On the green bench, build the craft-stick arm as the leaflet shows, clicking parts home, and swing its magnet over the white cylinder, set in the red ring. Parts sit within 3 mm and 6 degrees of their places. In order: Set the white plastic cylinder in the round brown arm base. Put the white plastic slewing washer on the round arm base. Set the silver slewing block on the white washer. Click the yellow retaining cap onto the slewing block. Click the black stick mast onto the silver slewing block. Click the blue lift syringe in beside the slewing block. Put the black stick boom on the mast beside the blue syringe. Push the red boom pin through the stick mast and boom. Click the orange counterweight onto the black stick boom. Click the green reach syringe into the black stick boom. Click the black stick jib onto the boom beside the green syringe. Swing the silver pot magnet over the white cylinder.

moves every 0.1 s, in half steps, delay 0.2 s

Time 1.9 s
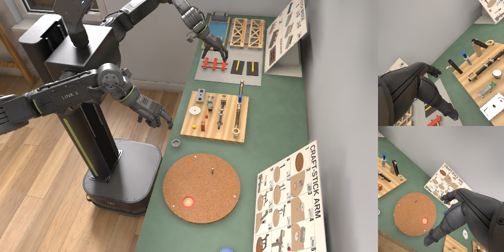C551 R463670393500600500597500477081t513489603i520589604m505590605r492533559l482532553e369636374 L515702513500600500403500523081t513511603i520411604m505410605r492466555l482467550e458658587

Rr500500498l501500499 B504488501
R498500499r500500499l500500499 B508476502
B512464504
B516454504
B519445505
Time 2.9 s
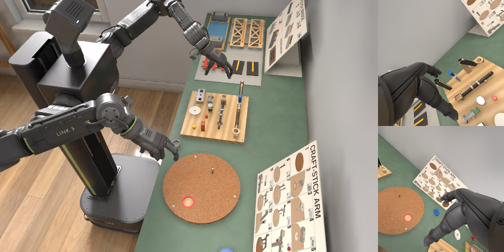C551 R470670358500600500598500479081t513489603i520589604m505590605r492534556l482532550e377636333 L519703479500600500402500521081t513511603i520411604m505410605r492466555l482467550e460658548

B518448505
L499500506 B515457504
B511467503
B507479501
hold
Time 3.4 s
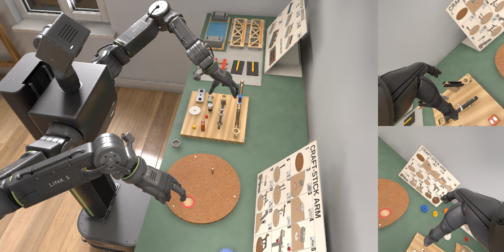C551 R475670331500600501598500481081t513489603i520589604m505590605r492534556l482532550e382636307 L522702453500600500402500519081t513511603i520411604m505410605r492466555l482467550e461658524

hold
hold
hold
hold
hold
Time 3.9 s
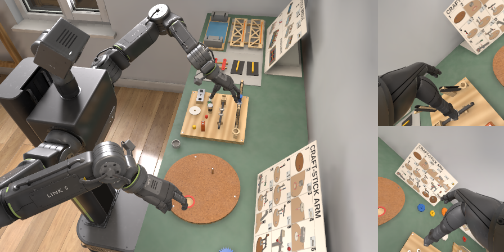C551 R475670329500600500598500481081t513489603i520589604m505590605r492534556l482532550e382636305 L522703451500600500402500519081t513511603i520411604m505410605r492466555l482467550e461658521

hold
hold
hold
R498500499
R496504488503504499500
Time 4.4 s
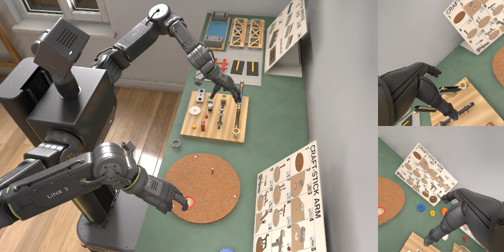C551 R475670328500600500598500481081t513489603i520589604m505590605r492534556l482532550e382636305 L522703450500600500402500519081t513511603i520411604m505410605r492466555l482467550e461658521

R492510474507508497500
R487520455513516494500e478538478
R483534439521522492500e469558470
R482552429528526491500e464580462
R483574427536528491500e467604457
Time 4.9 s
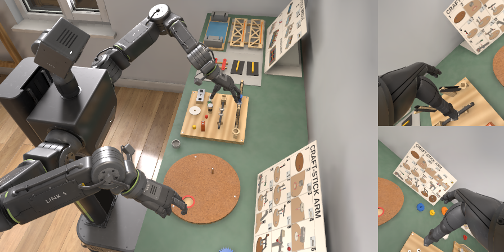C551 R475672324502600504597499477081t513489603i520589604m505590605r492534556l482532550e379641302 L522703450500600500402500519081t513511603i520411604m505410605r492466555l482467550e461658521

R491596437540528491500
R505620461546524493500
R524638498550518495500e519662460
R547648549552508499500e551674470
R571646608551496500500e589674483
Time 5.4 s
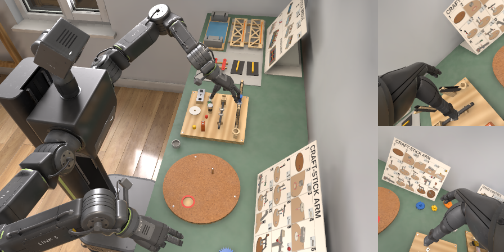C551 R473688312510595529592502460081t513489603i520589604m505590605r492534556l482532550e375666293 L522702450500600500402500519081t513511603i520411604m505410605r492466555l482467550e461658521

R588636669547482500500e623670501
R597612728539470500500e662650522
R591584780529456499500e690618544
R573556819516446496500e711582568
R543532838502438492500e719538586
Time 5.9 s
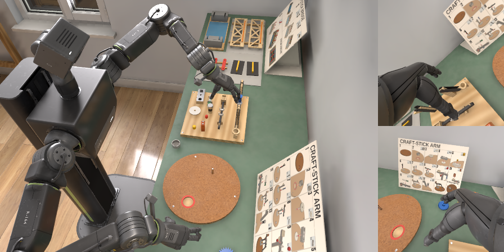C551 R488714338507581558594515469081t513489603i520589604m505590605r492534556l482532550e398697294 L522703450500600500402500519081t513511603i520411604m505410605r492466555l482467550e461658521

R505520839488432488500e720496608
R467516820475430483500e706460623
R436524786464432478500e685428634
R418536742457436474500e658408641
R411550692452440471500e629394640
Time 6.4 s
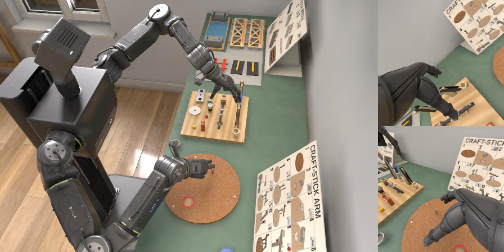C551 R493721400486583555599511509081t513489603i520589604m505590605r492534556l482532550e439698314 L522703450500600500402500519081t513511603i520411604m505410605r492466555l482467550e461658521

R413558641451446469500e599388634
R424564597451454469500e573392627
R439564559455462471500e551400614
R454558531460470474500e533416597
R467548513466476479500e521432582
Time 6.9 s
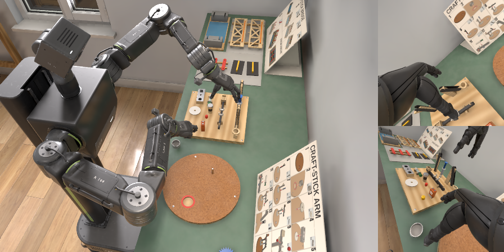C551 R477732432489597521590501544081t513489603i520589604m505590605r492534556l482532550e459678339 L522703450500600500402500519081t513511603i520411604m505410605r492466555l482467550e461658521

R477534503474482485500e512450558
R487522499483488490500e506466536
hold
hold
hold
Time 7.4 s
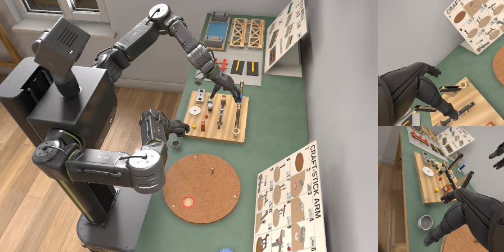C551 R472740434499600501583500556081t513489603i520589604m505590605r492534556l482532550e461668351 L522703450500600500402500519081t513511603i520411604m505410605r492466555l482467550e461658521

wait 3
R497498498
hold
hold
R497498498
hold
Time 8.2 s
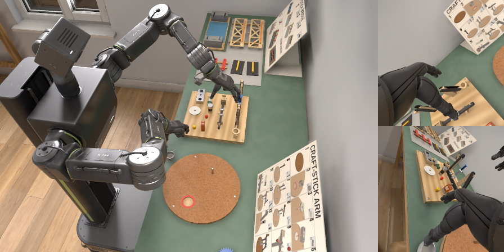C551 R472740434500600500583500556081t513489603i520589604m505590605r492534556l482532550e461668351 L522703450500600500402500519081t513511603i520411604m505410605r492466555l482467550e461658521

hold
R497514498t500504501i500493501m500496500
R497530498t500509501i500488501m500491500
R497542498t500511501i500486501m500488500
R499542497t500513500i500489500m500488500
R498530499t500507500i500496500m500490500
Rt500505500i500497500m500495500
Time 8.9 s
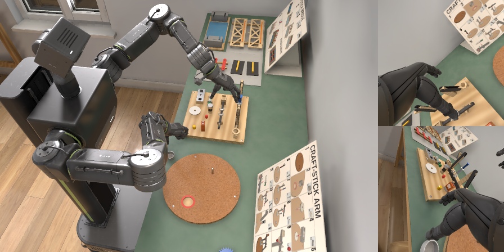C551 R472746434500600500583500556063t513501605i520574606m505578605r492534556l482532550e462672351 L522703450500600500402500519081t513511603i520411604m505410605r492466555l482467550e461658521

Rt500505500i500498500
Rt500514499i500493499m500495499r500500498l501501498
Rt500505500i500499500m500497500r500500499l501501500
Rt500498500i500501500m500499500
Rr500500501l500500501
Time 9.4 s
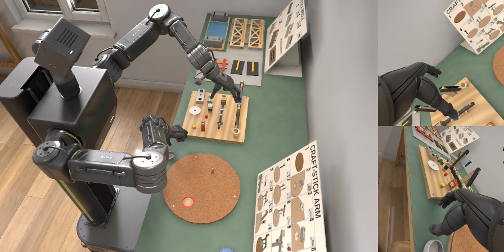C551 R472748434500600500583500556043t513514604i520568605m505570605r492534555l482533549e462674352 L522703450500600500402500519081t513511603i520411604m505410605r492466555l482467550e461658521

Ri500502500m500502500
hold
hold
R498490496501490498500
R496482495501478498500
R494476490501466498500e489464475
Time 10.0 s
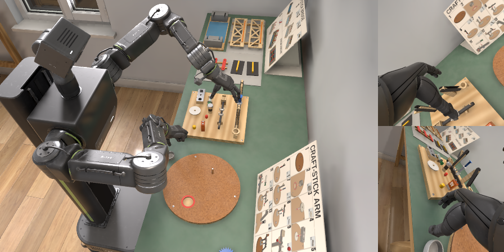C551 R472748434500600500582500557052t513507604i520572605m505572605r492534555l482533550e462673351 L522703450500600500402500519081t513511603i520411604m505410605r492466555l482467550e461658521

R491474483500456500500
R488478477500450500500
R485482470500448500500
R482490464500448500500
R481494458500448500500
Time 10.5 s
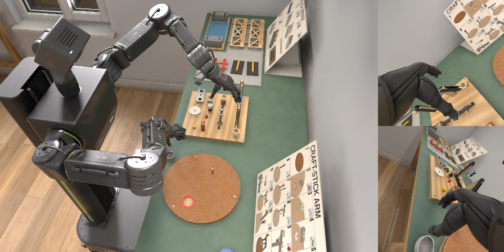C551 R470744431501600500564500577052t513507604i520572605m505572605r492534555l482533550e459666345 L522703450500600500402500519081t513511603i520411604m505410605r492466555l482467550e461658521

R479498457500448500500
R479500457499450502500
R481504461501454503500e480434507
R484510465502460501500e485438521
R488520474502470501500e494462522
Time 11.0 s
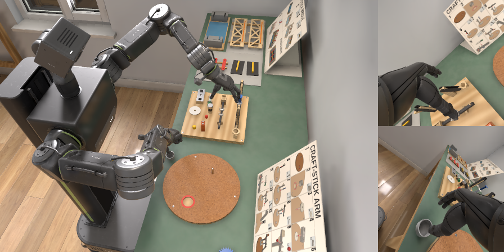C551 R467743423500600500534500594052t513507604i520572605m505572605r492534555l482533550e455657340 L522703450500600500402500519081t513511603i520411604m505410605r492466555l482467550e461658521

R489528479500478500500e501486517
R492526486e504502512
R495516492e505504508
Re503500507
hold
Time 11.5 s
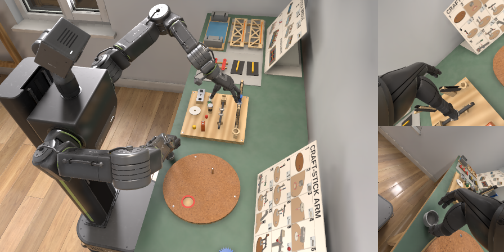C551 R466747420500600501520499598052t513507604i520572605m505572605r492534555l482533550e455653342 L522703450500600500402500519081t513511603i520411604m505410605r492466555l482467550e461658521

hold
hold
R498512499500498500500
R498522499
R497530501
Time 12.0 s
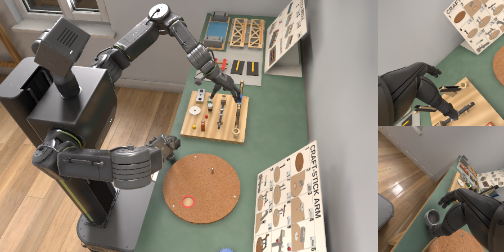C551 R466748420500600500520500598052t513507604i520572605m505572605r492534555l482533550e455653343 L522703450500600500402500519081t513511603i520411604m505410605r492466555l482467550e461658521

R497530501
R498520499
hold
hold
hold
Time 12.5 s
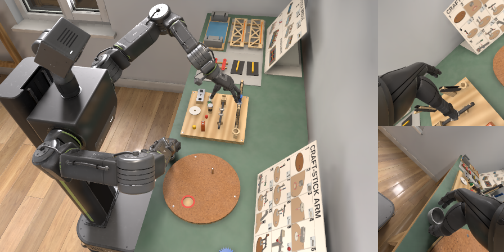C551 R466753420500600500519500598052t513507604i520572605m505572605r492534555l482533550e457659342 L522703450500600500402500519081t513511603i520411604m505410605r492466555l482467550e461658521

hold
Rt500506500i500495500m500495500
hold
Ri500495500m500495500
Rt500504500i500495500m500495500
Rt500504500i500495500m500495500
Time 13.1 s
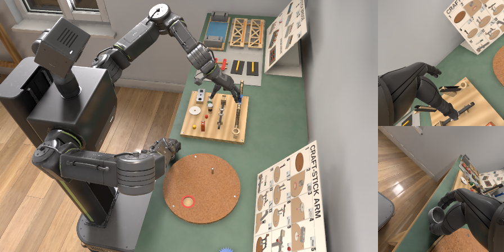C551 R466753420500600500519500598042t513512604i520567605m505567605r492534555l482533550e457659342 L522703450500600500402500519081t513511603i520411604m505410605r492466555l482467550e461658521

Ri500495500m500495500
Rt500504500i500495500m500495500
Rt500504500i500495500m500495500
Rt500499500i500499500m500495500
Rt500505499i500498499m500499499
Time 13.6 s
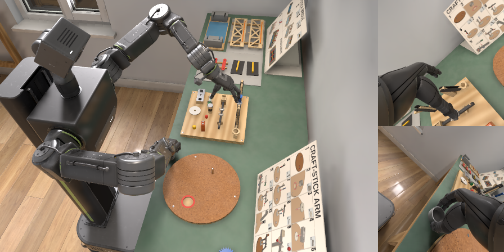C551 R466753420500600500519500598033t513516605i520561606m505561605r492534555l482533550e457659342 L522703450500600500402500519081t513511603i520411604m505410605r492466555l482467550e461658521

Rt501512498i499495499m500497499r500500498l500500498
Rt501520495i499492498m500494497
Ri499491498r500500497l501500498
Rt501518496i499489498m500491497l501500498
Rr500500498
